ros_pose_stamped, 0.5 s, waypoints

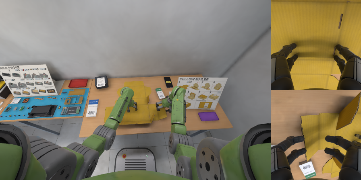R 462 -226 57, 0 23 -97, -5 97 23, 50, tips 19 -35 132, 18 31 130, -18 31 130, -18 -34 131. L 488 55 16, 1 -1 -100, -4 100 -1, 108, tips 18 63 146, 18 -62 147, -18 -62 147, -18 63 146. Base. Head 0 55. Camera 100 -2 855, 57 0 -82, 0 -100 0
right_pose: {position: {x: 0.4623, y: -0.2259, z: 0.0573}, orientation: {x: -0.026, y: 0.993, z: 0.114, w: 0.002}}
right_gripper: {position: 0.0503}
right_thumb: {thumb_x: 0.0191, thumb_y: -0.0355, thumb_z: 0.1316}
right_index: {index_x: 0.0184, index_y: 0.0308, index_z: 0.1304}
right_middle: {middle_x: -0.0184, middle_y: 0.0308, middle_z: 0.1304}
right_ring: {ring_x: -0.0184, ring_y: -0.0342, ring_z: 0.1312}
left_pose: {position: {x: 0.4876, y: 0.0546, z: 0.0164}, orientation: {x: -0.023, y: 1.000, z: -0.003, w: 0.004}}
left_gripper: {position: 0.1084}
left_thumb: {thumb_x: 0.0180, thumb_y: 0.0626, thumb_z: 0.1463}
left_index: {index_x: 0.0184, index_y: -0.0618, index_z: 0.1467}
left_middle: {middle_x: -0.0184, middle_y: -0.0621, middle_z: 0.1465}
left_ring: {ring_x: -0.0184, ring_y: 0.0628, ring_z: 0.1464}
base: {forward: 0.0000, left: 0.0000, turn_left: 0.000}
head: {pan: -0.001, tilt: 0.960}

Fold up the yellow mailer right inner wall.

right_pose: {position: {x: 0.4591, y: -0.1740, z: 0.0644}, orientation: {x: -0.026, y: 0.992, z: 0.120, w: -0.003}}
right_gripper: {position: 0.0271}
right_thumb: {thumb_x: 0.0185, thumb_y: -0.0232, thumb_z: 0.1292}
right_index: {index_x: 0.0184, index_y: 0.0187, index_z: 0.1280}
right_middle: {middle_x: -0.0184, middle_y: 0.0187, middle_z: 0.1280}
right_ring: {ring_x: -0.0184, ring_y: -0.0203, ring_z: 0.1280}
left_pose: {position: {x: 0.4835, y: 0.0549, z: 0.0031}, orientation: {x: -0.023, y: 1.000, z: -0.001, w: 0.000}}
left_gripper: {position: 0.1095}
left_thumb: {thumb_x: 0.0188, thumb_y: 0.0620, thumb_z: 0.1473}
left_index: {index_x: 0.0184, index_y: -0.0638, index_z: 0.1470}
left_middle: {middle_x: -0.0184, middle_y: -0.0620, middle_z: 0.1465}
left_ring: {ring_x: -0.0184, ring_y: 0.0514, ring_z: 0.1486}
base: {forward: 0.0000, left: 0.0001, turn_left: 0.000}
